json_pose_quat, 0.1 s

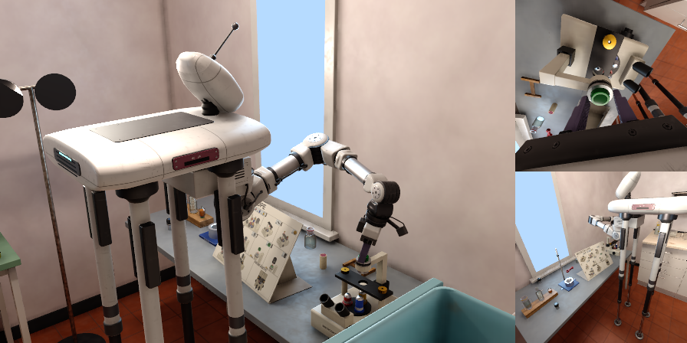R 484 -330 248, -12 22 -97, -87 -50 -1, 43. Base. Camera -634 -1249 1026, 58 75 -33, 78 -62 -3
{"arm": {"position": [0.484, -0.330, 0.248], "rotation": [0.067, -0.858, 0.497, 0.110], "gripper": 0.043}, "base": [0.000, 0.000, 0.000]}

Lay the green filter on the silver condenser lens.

{"arm": {"position": [0.485, -0.330, 0.247], "gripper": 0.046}}
